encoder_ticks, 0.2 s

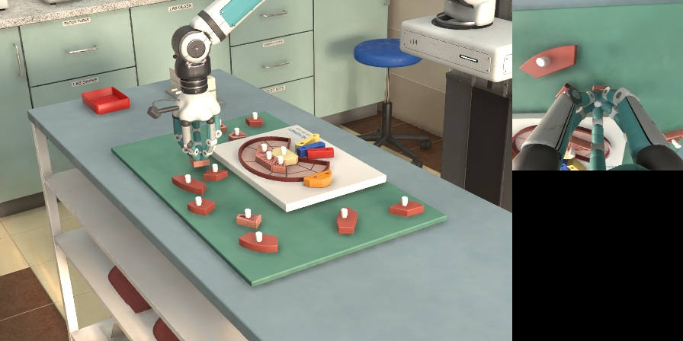R joints 9 62 63 0 56 138, 739 -112 893, 0 0 -100, -85 -53 0, 8, tips 0 -12 146, 12 -4 146, 7 10 146, -7 10 146, -11 -3 146. Torso joints 741. Base. Camera 1436 1347 1586, -45 -79 -42, -86 52 -4
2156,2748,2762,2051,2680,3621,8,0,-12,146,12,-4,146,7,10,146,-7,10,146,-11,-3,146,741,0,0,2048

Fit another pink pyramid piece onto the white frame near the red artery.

2155,2712,2778,2050,2700,3612,0,0,-8,144,5,-2,142,2,4,142,-2,4,142,-4,-1,142,741,0,0,2048
